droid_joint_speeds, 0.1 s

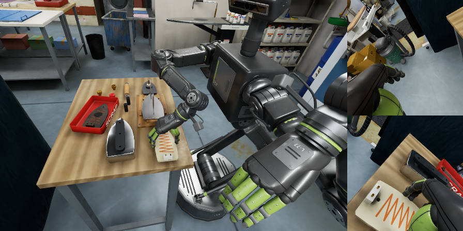R joints 90 -12 -94 98 -127 100 -70, 373 161 878, 2 0 -100, 100 -3 2, 78, tips 15 -2 124, 24 92 125, 6 91 125, -10 42 56, -22 42 51. L joints -25 77 84 120 87 -115 27, 270 480 1099, 1 0 -100, -97 -26 -1, 96, tips 15 12 123, 21 -106 124, 4 -106 125, -13 -107 122, -28 -104 102. Torso joints 338. Base. Camera 462 596 1406, -20 -73 -65, -98 20 6

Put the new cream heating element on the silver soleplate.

[0.10, 0.01, 0.11, 0.01, 0.10, 0.06, -0.05, 0.34, 0.000, 0.000, 0.000, 0.000, 0.000, 0.000, 0.000, 0.000, 0.000, 0.000, 0.000, 0.000, 0.000, 0.000, 0.000, 0.00, 0.00, 0.00, 0.00, 0.00, 0.00, 0.00, 0.00, 0.000, 0.000, 0.000, 0.000, 0.000, 0.000, 0.000, 0.000, 0.000, 0.000, 0.000, 0.000, 0.000, 0.000, 0.000, 0.000, 0.000, 0.000, 0.00]
